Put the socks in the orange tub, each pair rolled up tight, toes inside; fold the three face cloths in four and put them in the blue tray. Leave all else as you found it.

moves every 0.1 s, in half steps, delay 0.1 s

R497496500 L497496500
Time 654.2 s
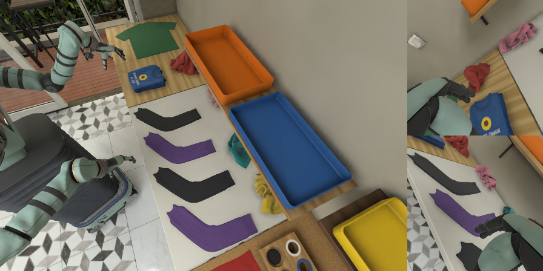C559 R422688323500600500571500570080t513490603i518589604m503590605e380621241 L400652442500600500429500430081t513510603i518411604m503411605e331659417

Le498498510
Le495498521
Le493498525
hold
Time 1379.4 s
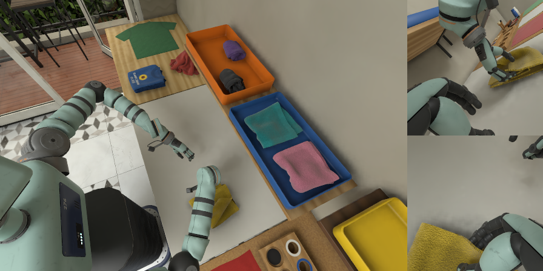C559 R508718304508584446488555583028t512519604i518560605m503559605e491668238 L486707344528594479413534535034t513484605i518437605m504437606e392649393

R502494490
R500496494
hold
hold
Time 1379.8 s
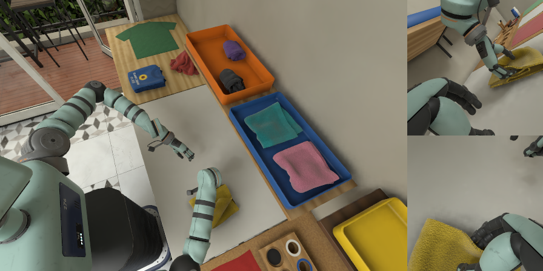C559 R509718302508584446488555583028t512519604i518560605m503559605e492668236 L486707344528594479413534535034t513484605i518437605m504437606e392649393

hold
R497498500t500501500
R499498501t501506499i500497499m500498499
R499500501t500502500i500499500m500498500
R499500501t500503500i500497500m500496500
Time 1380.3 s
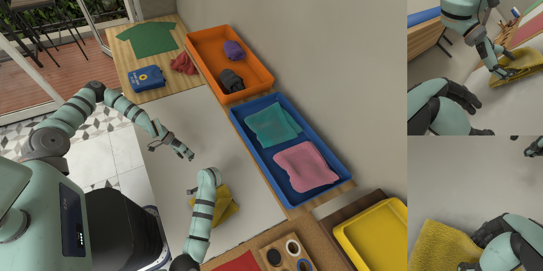C559 R509718303508584446488555583024t513522604i518558605m504558605e492668237 L486707344528594479413534535034t513484605i518437605m504437606e392649393

R499500501t500502501i500497501m500496501
Rm500496500
R499500501t500503500i500496500m500495500
Rt500505500i500494500m500495500
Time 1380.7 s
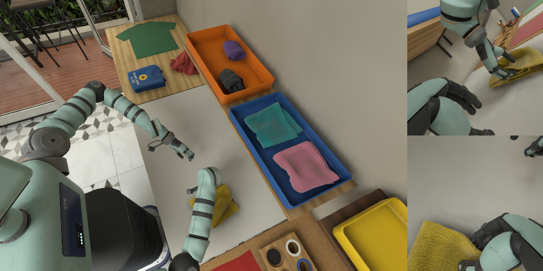C559 R508719303508584446488555583018t513524605i518556606m504554605e491668237 L486707344528594479413534535034t513484605i518437605m504437606e392649393

R497498500
R497498500t500504499i500497499m500499499
Rt501511497i499493498m500496499
R500498500t500503500i500496500m500497500
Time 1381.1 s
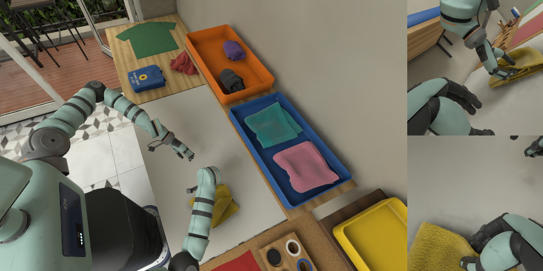C559 R508719304508584446488555583008t513529604i518550605m504550605e491668238 L486707344528594479413534535034t513484605i518437605m504437606e392649393

R500500500t500502500i500498500m500499500
R497500500t501510497i500493498m500496499
R497498500t502519492i499488495m500493497
Ri499488495
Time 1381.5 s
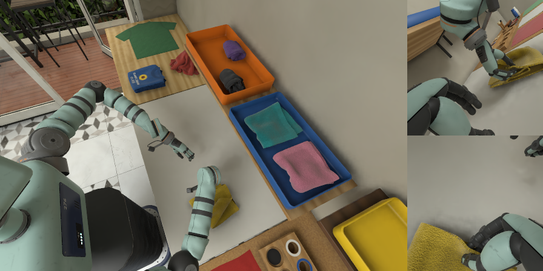C559 R508720305508584446488555583002t513533604i518547605m503547605e491668239 L486707344528594479413534535034t513484605i518437605m504437606e392649393

Rt502519492i499488495
Ri499487495
Rm501493497
hold
R500498497i499487494
R507496502504500499500t502520491
R515492505506500497500
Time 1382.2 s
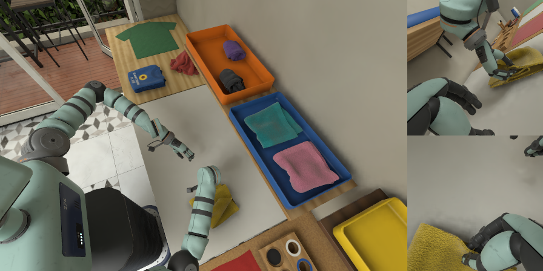C559 R508720305508584446488555583000t513533604i517546605m504546605e491668239 L486707344528594479413534535034t513484605i518437605m504437606e392649393

R520490504506502497500
R520490504504502496500
R520490504504500496500
R518492505504500496500
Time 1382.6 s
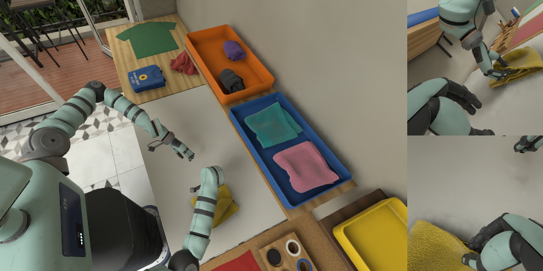C559 R513719306509585449490552585000t513533604i517546605m504546605e491667240 L486707344528594479413534535034t513484605i518437605m504437606e392649393

R520494507506500495500
R518494508507500493500
R517494509507502493500
R517496509505502493500
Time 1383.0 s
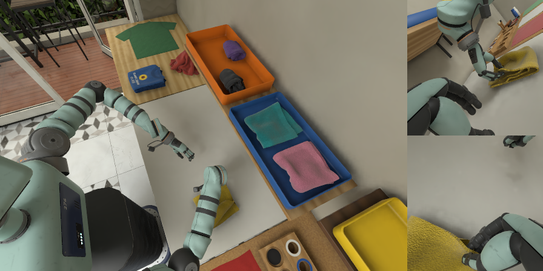C559 R517718308512587452492549587000t513533604i517546605m504546605e491665240 L486707344528594479413534535034t513484605i518437605m504437606e392649393

R517496509505500493500
R515496508505500493500
R508496503504500496500
R503496500
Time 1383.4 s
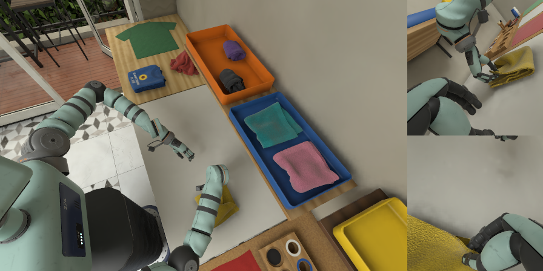C559 R521718311516588455495546588000t513533604i517546605m504546605e491664242 L486707344528594479413534535034t513484605i518437605m504437606e392649393

hold
hold
hold
R501496501503500497500
R507498507504498496500
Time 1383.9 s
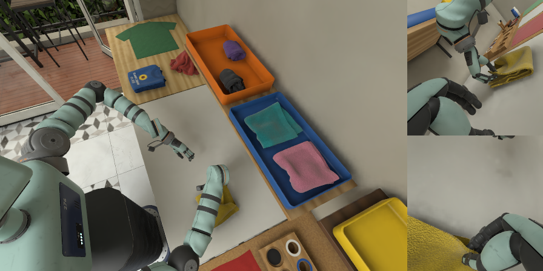C559 R522718311517588456495545589000t513533604i517546605m504546605e491664242 L486707344528594479413534535034t513484605i518437605m504437606e392649393

R508498509504498496500
R508496509505498493500
R509496510505498493500
R508498509506496495500
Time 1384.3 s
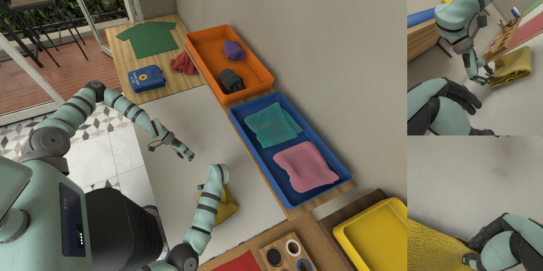C559 R524718314521589459496543590000t513533604i517546605m504546605e491664243 L486707344528594479413534535034t513484605i518437605m504437606e392649393

R504498504
hold
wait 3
R499496496t502518493i500488495
R497496494t501509497i500494498m500497499
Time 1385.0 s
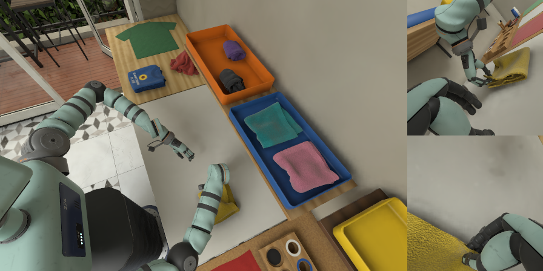C559 R525718316523589461495541591000t513533604i517546605m504546605e490664244 L486707344528594479413534535034t513484605i518437605m504437606e392649393

R499496493500498500500t500499500i500501500m500502500
R499496493500498503500t500496500i500503500m500503500
R497494494500498503500t499493501i500505500m499505500
Rm499503500
